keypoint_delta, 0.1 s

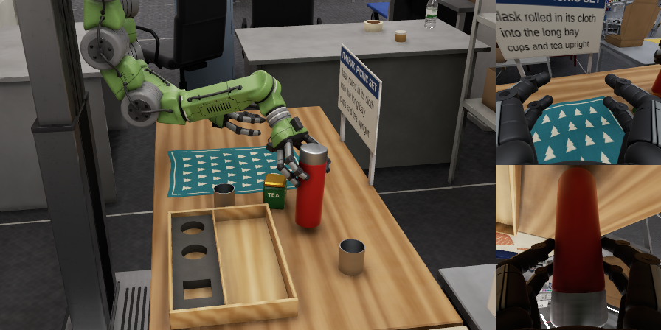R 140 657 1236, 45 66 -60, 75 8 65, 57, tips 19 -36 146, 18 36 146, -18 35 146, -18 -35 146. L 21 646 1558, 97 17 -16, -16 0 -99, 72, tips 18 43 147, 18 -45 146, -18 -45 146, -18 45 146. Base. Camera 806, -1 45 89, 100 2 0

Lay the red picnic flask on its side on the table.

R509476515515499510482510499t499528491i500459485m500459484r500540485 L500500500501500513497500488t500497500i500512500m500512500r500488500 B500500500
